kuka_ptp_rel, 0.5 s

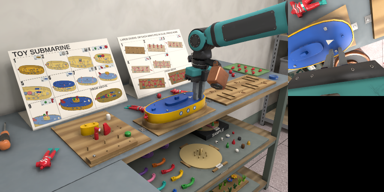R joints 18 -2 111 0 71 -170, 590 -171 69, 0 1 -100, -47 -88 -1, 16. Base. Camera 255 755 460, 50 -78 -38, -84 -54 -1

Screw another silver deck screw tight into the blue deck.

PTP_REL {A1 0.01, A2 0.13, A3 -0.14, A4 -0.06, A5 0.15, A6 -0.10}
GRIP(0.0)
